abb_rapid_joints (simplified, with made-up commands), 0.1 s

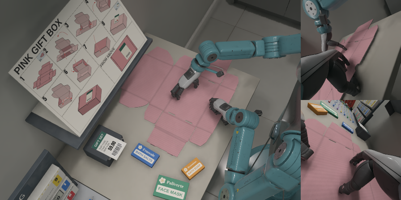R joints 48 11 -43 86 44 -71 -17, 538 -8 16, 1 0 -100, 50 86 1, 80, tips 13 0 124, 21 93 126, 3 97 125. L joints 28 25 -66 128 -9 -81 45, 379 25 1, 17 0 -99, -89 43 -16, 29, tips 16 -17 107, 16 -77 107, 6 -44 74. Torso joints 240. Base. Camera 218 701 1377, 28 -39 -88, -87 -49 -7
T_ROB_R: MoveAbsJ [48.4,11.5,-43.1,86.2,43.9,-70.6,-17.0], v10, fine, tool0;
T_ROB_R: g_MoveTo 80.4;
T_ROB_R: Set_thumb [12.9,-0.3,124.3];
T_ROB_R: Set_index [21.2,93.3,125.5];
T_ROB_R: Set_middle [3.1,96.9,124.8];
T_ROB_L: MoveAbsJ [27.9,24.6,-66.4,127.6,-9.4,-81.0,45.5], v10, fine, tool0;
T_ROB_L: g_MoveTo 28.5;
T_ROB_L: Set_thumb [16.0,-16.8,106.8];
T_ROB_L: Set_index [16.3,-77.0,107.4];
T_ROB_L: Set_middle [6.1,-43.7,74.4];
Set_torso [239.5];
Set_base [0.0,0.0,0.0];

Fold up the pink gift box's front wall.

T_ROB_R: MoveAbsJ [47.2,11.7,-43.3,84.9,44.2,-69.3,-18.2], v150, fine, tool0;
T_ROB_R: g_MoveTo 78.2;
T_ROB_R: Set_thumb [15.2,1.1,124.8];
T_ROB_R: Set_index [21.0,93.5,125.4];
T_ROB_R: Set_middle [4.3,95.6,125.0];
T_ROB_L: MoveAbsJ [28.7,26.5,-64.1,127.3,-6.6,-76.1,46.9], v100, fine, tool0;
T_ROB_L: g_MoveTo 28.3;
T_ROB_L: Set_thumb [15.7,-17.3,106.4];
T_ROB_L: Set_index [16.3,-77.2,107.5];
T_ROB_L: Set_middle [6.1,-43.7,74.0];
Set_torso [238.3];
